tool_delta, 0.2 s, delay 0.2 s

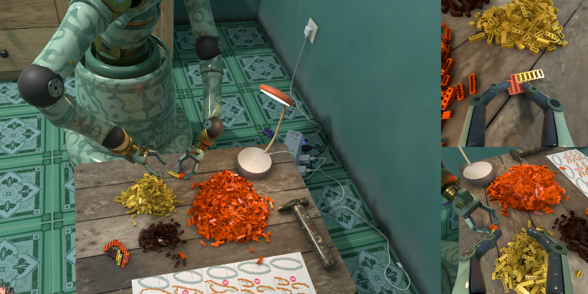R -78 884 720, 76 64 -3, -5 0 -100, 29, tips 0 -20 96, 0 19 97. L -23 981 780, -48 69 -54, -75 0 66, 14, tips 0 14 97, 0 -11 96. Camera 1271, 7 73 68, 100 -10 0

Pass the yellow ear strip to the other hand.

R500500500500500500499t500500500i500500500 L528486480504500497487t500491497i500508498
